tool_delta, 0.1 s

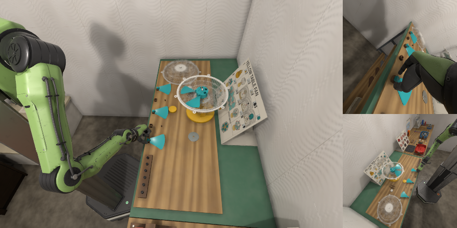R -194 846 483, 34 94 -6, 14 1 99, 15, tips 15 26 124, 16 68 125, 7 44 74, -10 40 66. Base. Camera 887, -5 79 61, 100 7 0

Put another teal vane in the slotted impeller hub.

R501500505500500500499t501500500i500499499m500500500r500500500 B500500500
